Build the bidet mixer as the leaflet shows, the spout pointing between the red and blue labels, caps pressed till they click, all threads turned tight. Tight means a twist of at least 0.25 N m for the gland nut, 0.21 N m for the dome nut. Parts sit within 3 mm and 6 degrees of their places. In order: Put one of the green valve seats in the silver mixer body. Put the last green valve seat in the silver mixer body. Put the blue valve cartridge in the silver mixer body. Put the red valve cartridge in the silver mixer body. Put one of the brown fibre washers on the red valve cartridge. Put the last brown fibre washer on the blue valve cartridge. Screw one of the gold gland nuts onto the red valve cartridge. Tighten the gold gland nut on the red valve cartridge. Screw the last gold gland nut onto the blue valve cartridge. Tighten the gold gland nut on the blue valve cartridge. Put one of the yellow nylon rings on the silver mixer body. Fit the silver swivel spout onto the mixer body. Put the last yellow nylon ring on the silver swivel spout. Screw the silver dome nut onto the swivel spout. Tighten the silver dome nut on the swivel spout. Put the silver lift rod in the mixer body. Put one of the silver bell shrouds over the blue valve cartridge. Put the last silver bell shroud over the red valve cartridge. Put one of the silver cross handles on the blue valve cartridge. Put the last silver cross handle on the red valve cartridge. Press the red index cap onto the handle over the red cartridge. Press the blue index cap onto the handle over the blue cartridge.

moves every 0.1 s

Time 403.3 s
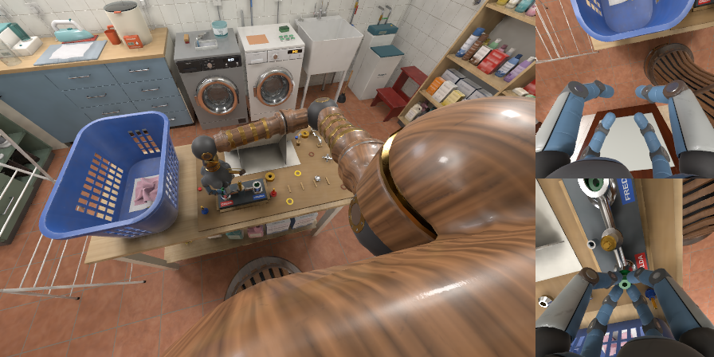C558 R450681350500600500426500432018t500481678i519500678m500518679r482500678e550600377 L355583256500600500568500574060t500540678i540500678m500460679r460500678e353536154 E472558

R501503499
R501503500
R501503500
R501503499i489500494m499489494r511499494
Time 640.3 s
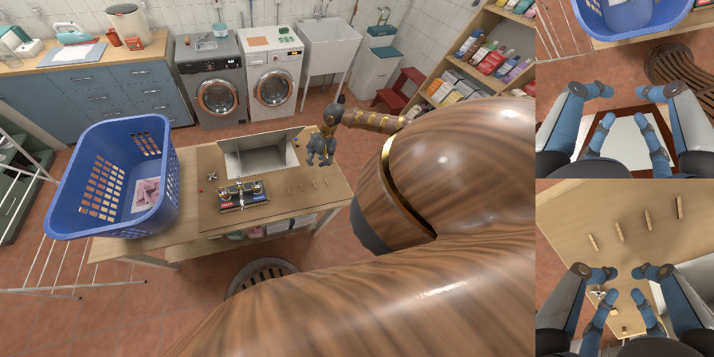C558 R567682393500600499440500580042t500469679i530500679m500530679r469500679e643587327 L354586256500600500568500574060t500540678i540500678m500460679r460500678e352538154 E472558

R531506521501504500500e503500495
R529506523500505500500e500501499
R527508524500505499500e497504503
R526510525501504499500e496504505
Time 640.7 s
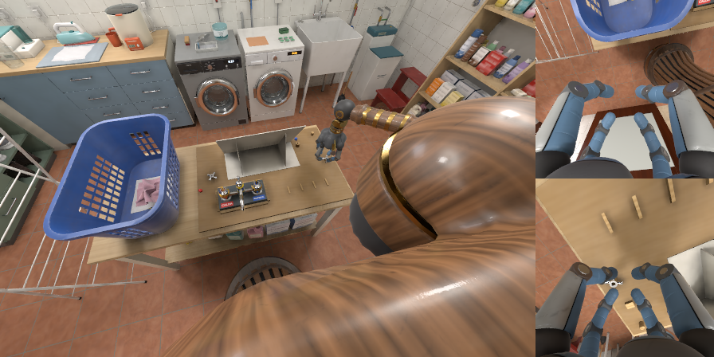C558 R580686403499600499446500584042t500469679i530500679m500531679r469500679e644588326 L354586256500600500568500574060t500540678i540500678m500460679r460500678e352538154 E472558

R523514523501504500500e495506506
R519518519501503500500
R513520512501502499500
R506519506
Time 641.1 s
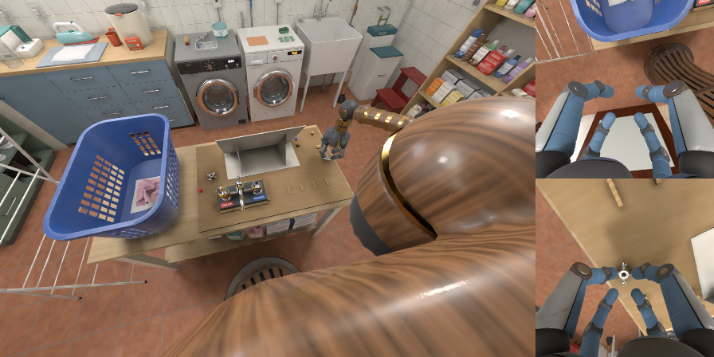C558 R588694412499600499450500587042t500469679i530500679m500531679r469500679e641591328 L354586256500600500568500574060t500540678i540500678m500460679r460500678e352538154 E472558

R502516501
R500511499
R500506499
hold
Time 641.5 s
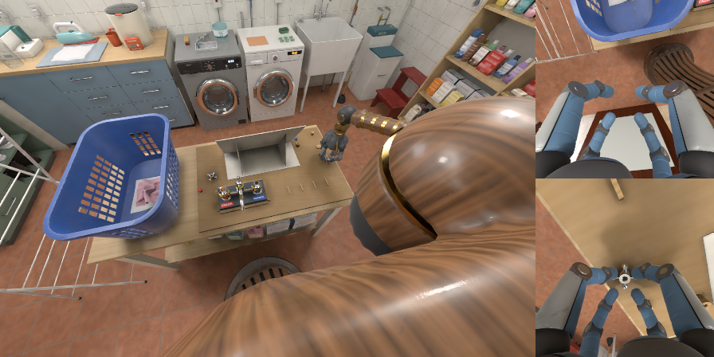C558 R589699413500600500450500587042t500469679i530500679m500531679r469500679e640595328 L354586256500600500568500574060t500540678i540500678m500460679r460500678e352538154 E472558

R500500499500501500500
R500499499
hold
hold
hold
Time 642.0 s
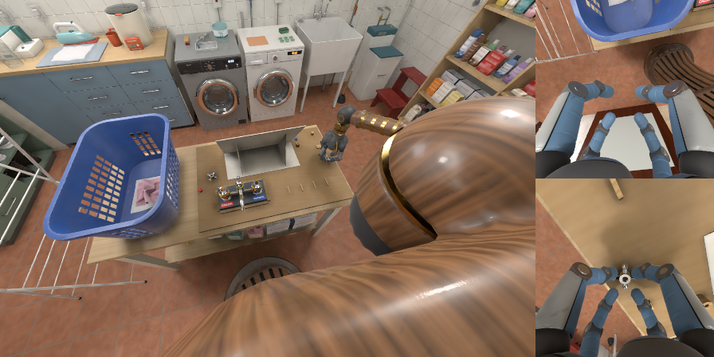C558 R589699413500600500451500587042t500469679i530500679m500531679r469500679e640595328 L354586256500600500568500574060t500540678i540500678m500460679r460500678e352538154 E472558

R499499498
hold
hold
hold
R500504499500499500500t500505500i495500500m500495500r505500500
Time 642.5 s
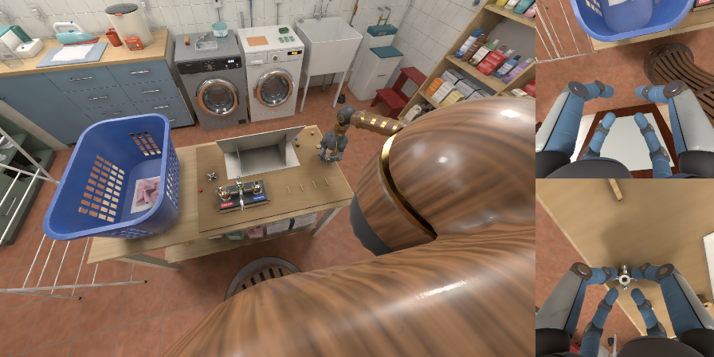C558 R589700413500600500451500587042t500469679i530500679m500531679r469500679e640595328 L354586256500600500568500574060t500540678i540500678m500460679r460500678e352538154 E472558

R500509499
R500510499t500505500i495500500m500495500r505500500e497504502
R500508499t500505500i495500500m500495500r506500500e498502502
R500504499t500505500i495500500m500495500r506500500
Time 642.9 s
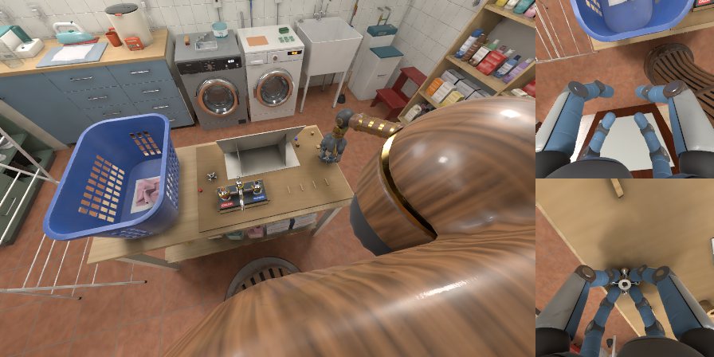C558 R589704412500600500450500587029t500476679i524500679m500525679r476500679e639596329 L354586256500600500568500574060t500540678i540500678m500460679r460500678e352537154 E472558

Rt500505500i494500500m500495500r506500500
Rt500505500i494500500m500494500r506500500
Rt500505500i494500500m500494500r506500500
Rt500505500i497500500m500494500r502500500
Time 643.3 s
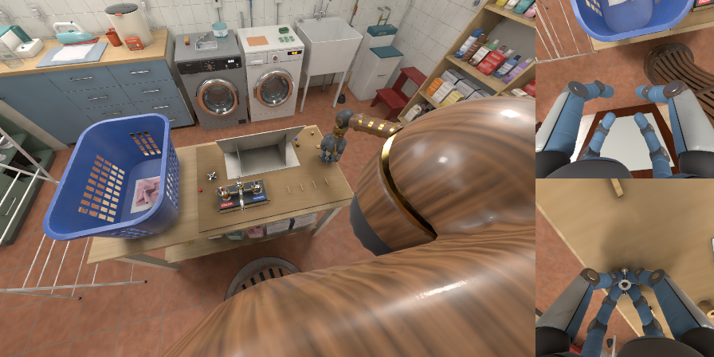C558 R589704413500600500450500587020t500481680i520500680m500520680r480500680e639596329 L354586256500600500568500574060t500540678i540500678m500460679r460500678e352537154 E472558

Rt500503498i495500497m500495497r505500497
Ri494500496m500494496r507500496
R500500499500499500500
R500498500m500495497r506500497
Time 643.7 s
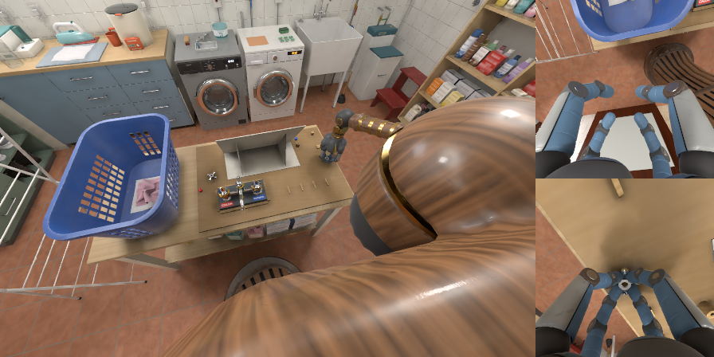C558 R589704412500600500449500586019t500481679i519500679m500519679r481500680e639596329 L354586256500600500568500574060t500540678i540500678m500460679r460500678e352537154 E472558

R500495499
R499488498
R495480495
R484473485500498500500
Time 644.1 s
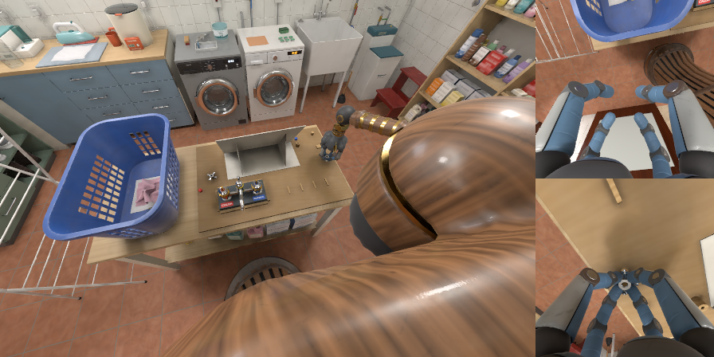C558 R587698411500600500449500586019t500481679i519500679m500520679r481500680e640594328 L354586256500600500568500574060t500540678i540500678m500460679r460500678e352537154 E472558

R473469475500495500500e508483496
R465471468500494500500e506485498
R459475464500493500500e503490500
R457479462499493501500e499494504
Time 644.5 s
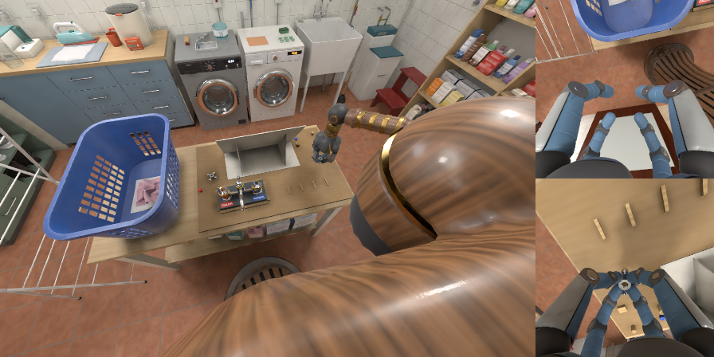C558 R570686397500600501441499581019t500481679i519500679m500520679r481500680e643588327 L354586256500600500568500574060t500540678i540500678m500460679r460500678e352538154 E472558

R457481463499493501500e497495507
R455483464499492500500e493497513
R453483466499492500500e489500518
R452483468499493500500e486501522
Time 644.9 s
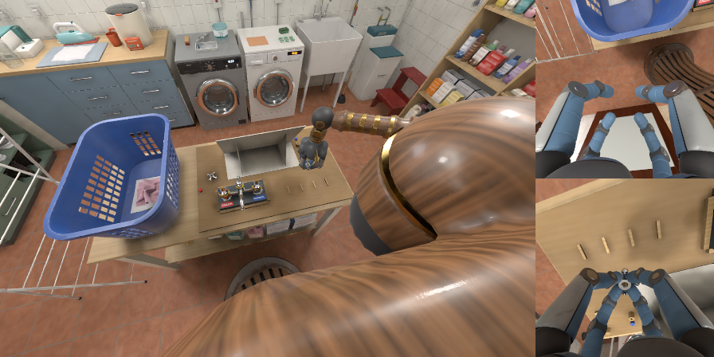C558 R553679383500600501433500574019t500481679i519500679m500520679r481500680e640587332 L354586256500600500568500574060t500540678i540500678m500460679r460500678e352538154 E472558

R451483470499493501500e480501527
R449482473499493501500
R448482475499493500500
R448483478500493500500
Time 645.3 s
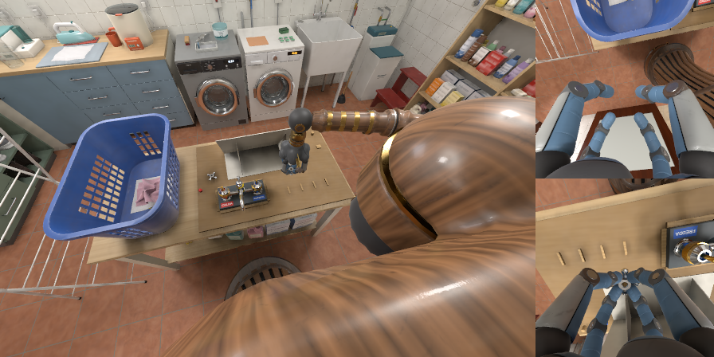C558 R527670370501600500424500565019t500481679i519500679m500520679r481500680e630588346 L354586256500600500568500574060t500540678i540500678m500460679r460500678e352538154 E472558

R447483481500493501500e459502538
R446484482499493501500e454501539
R447486483499493500500e450503537
R453490485500494501500e453504529
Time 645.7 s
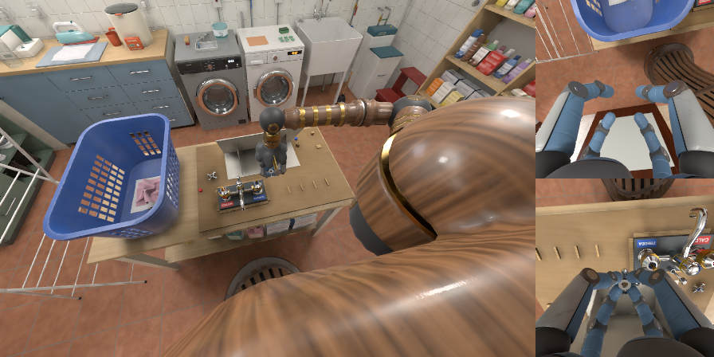C558 R503664363500600500418500557019t500481679i519500679m500520679r481500680e609589363 L354586256500600500568500574060t500540678i540500678m500460679r460500678e352538154 E472558

R461494488500495501500
R470500490500496501500
R477504492500497501500
R486508495
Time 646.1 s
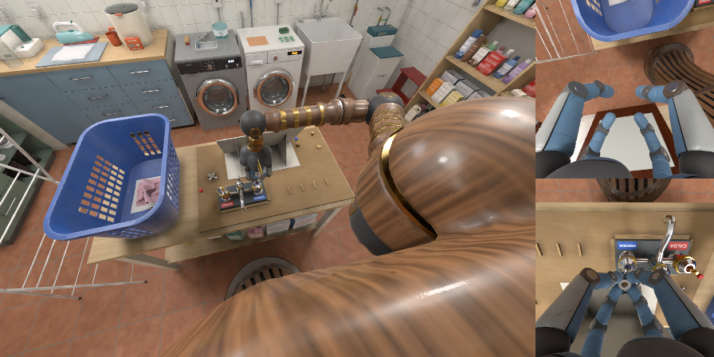C558 R490665359500600500415500552019t500481679i519500679m500520679r481500680e594591370 L354586256500600500568500574060t500540678i540500678m500460679r460500678e352538154 E472558

R493511497
R499511499
R501508499
R502504499
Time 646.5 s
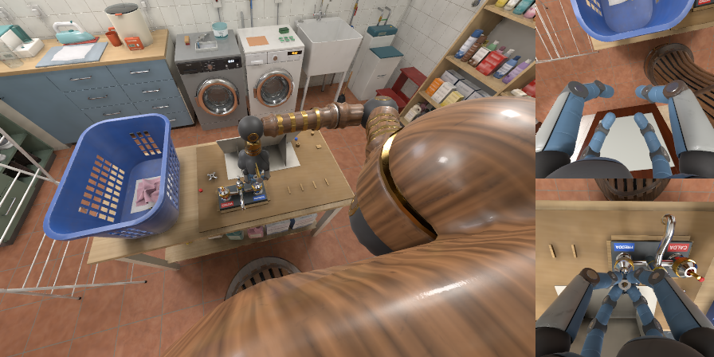C558 R489669358500600500415500553019t500481679i519500679m500520679r481500680e592594370 L354586256500600500568500574060t500540678i540500678m500460679r460500678e352538154 E472558

R501501500
hold
hold
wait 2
R503500500
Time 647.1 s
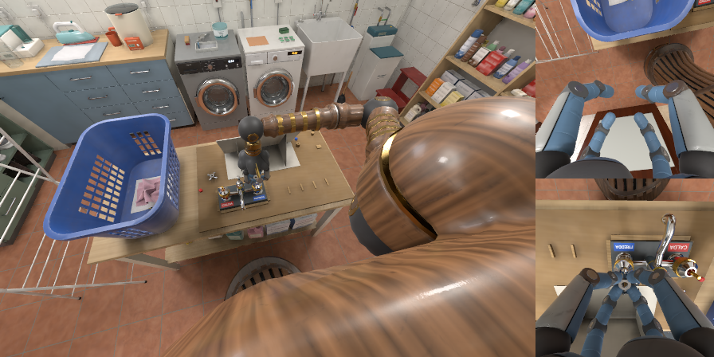C558 R489669359500600500415500553019t500481679i519500679m500520679r481500680e592595370 L354586256500600500568500574060t500540678i540500678m500460679r460500678e352538154 E472558

hold
hold
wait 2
R502501499500501500500
R502503499
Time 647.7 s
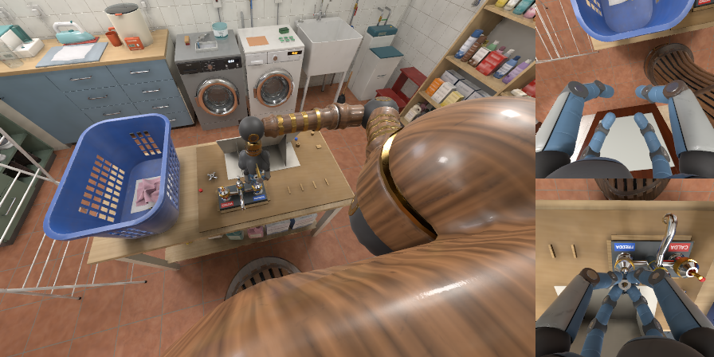C558 R489670359500600500415500553019t500481679i519500679m500520679r481500680e593595370 L354586256500600500568500574060t500540678i540500678m500460679r460500678e352538154 E472558

R502504500500501500500
R502505500
R501505499
R501505499
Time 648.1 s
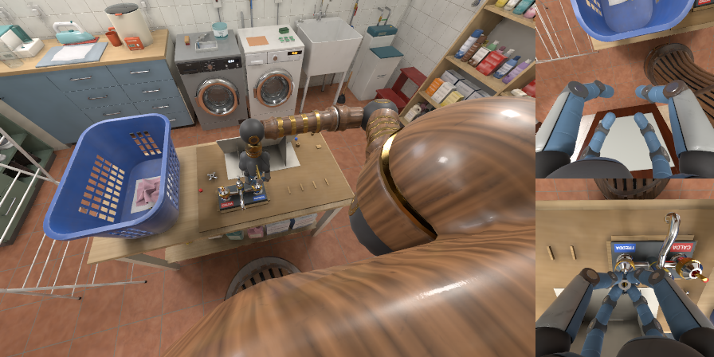C558 R489672359500600500416500554019t500481679i519500679m500520679r481500680e593596369 L354586256500600500568500574060t500540678i540500678m500460679r460500678e352538154 E472558

R501505500e499499501
R502504500
R501504499
R501504499
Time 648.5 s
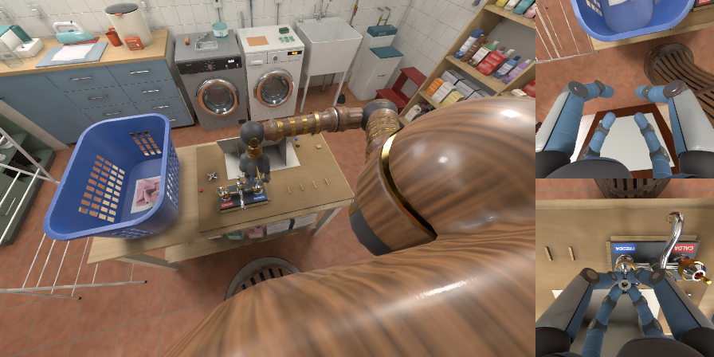C558 R489674359500600500416500554019t500481679i519500679m500520679r481500680e593597369 L354586256500600500568500574060t500540678i540500678m500460679r460500678e352538154 E472558

R501504500
R502505500
R502505499i496500498m500496498
R501504499
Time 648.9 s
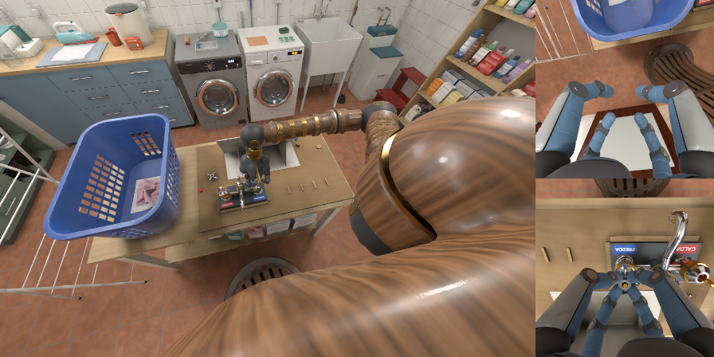C558 R489677359500600500416500554019t500481679i519500679m500520679r481500680e593598369 L354586256500600500568500574060t500540678i540500678m500460679r460500678e352538154 E472558

R501504500
R501504500
hold
hold
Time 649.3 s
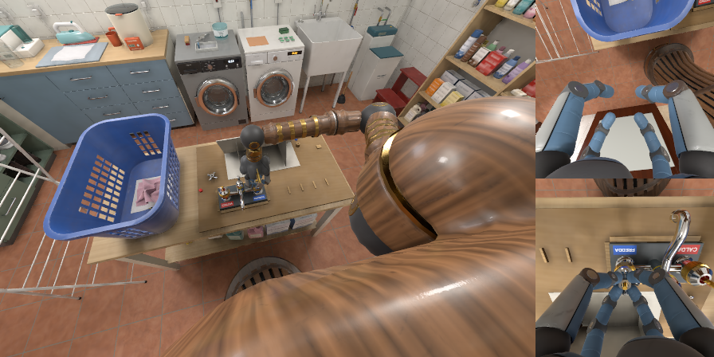C558 R489678359500600500416500554019t500481679i520500679m500520679r481500679e593599369 L354586256500600500568500574060t500540678i540500678m500460679r460500678e352538154 E472558

R501500500
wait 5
Rt500502499i498500499m500498499r503500498
R502501499t500501500i499500500m500499500r501500500
Rt500499500i501500500m500501500r499500500
Rt500498500i502500500m500502500r498500500
R501500500t500497500i503500500m500503500r498500500
R501499500t500497500i503500500m500503500r497500500
